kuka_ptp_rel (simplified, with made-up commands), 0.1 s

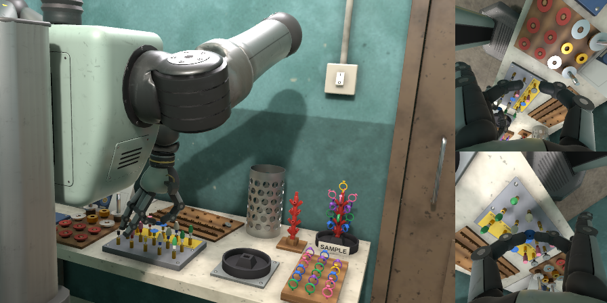R joints 110 10 -118 130 -57 2 60, 322 -25 90, -4 3 -100, -82 58 5, 11, tips 0 -17 129, 23 84 143, 0 12 131, -23 78 145. L joints 121 38 -124 138 -61 12 30, 347 165 147, -9 -4 -100, 90 43 -10, 23, tips 0 21 129, 23 -99 132, 0 -20 130, -23 -102 130. Torso joints 726. Base. Camera -531 -540 500, 91 36 -22, 38 -92 5

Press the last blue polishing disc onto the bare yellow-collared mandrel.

R: PTP_REL {A1 -0.65, A2 -1.80, A3 0.16, A4 -1.02, A5 -0.08, A6 -0.34, A7 -0.48}
R: GRIP(0.0)
L: GRIP(23.2)
